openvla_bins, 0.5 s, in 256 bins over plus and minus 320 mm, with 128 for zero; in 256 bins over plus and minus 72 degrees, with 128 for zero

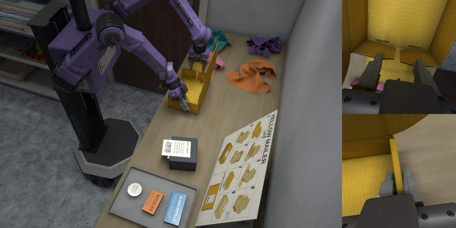R 76 -35 1242, 47 76 45, -33 62 -71, 18. L 139 -239 1358, -1 64 76, -94 -27 22, 57. Base. Camera 1766, 1 -64 -76

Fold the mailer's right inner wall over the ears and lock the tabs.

128 128 128 128 128 128 39 128 128 128 128 128 128 156 128 128 128
